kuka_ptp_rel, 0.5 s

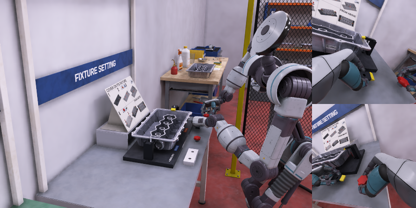R joints 75 115 -115 112 47 38 82, 305 -583 57, 33 72 -61, 91 -42 0, 20, tips 21 30 153, 23 84 155, 9 56 79. L joints 34 0 -62 110 4 -52 67, 397 -414 39, -20 -77 -60, -96 27 -3, 11, tips 21 -39 153, 23 -86 154, 9 -56 79. Torso joints 453. Base. Camera 837 1559 832, -6 -95 -30, -100 6 1

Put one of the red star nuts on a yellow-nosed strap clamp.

R: PTP_REL {A1 -3.26, A2 0.31, A3 15.61, A4 4.23, A5 -2.23, A6 -10.33, A7 10.09}
R: GRIP(4.2)
L: PTP_REL {A1 -2.31, A2 9.66, A3 1.42, A4 14.67, A5 3.15, A6 -5.16, A7 0.06}
L: GRIP(0.0)
L: SET_thumb({thumb_x 1.2, thumb_y 0.0, thumb_z 0.6})
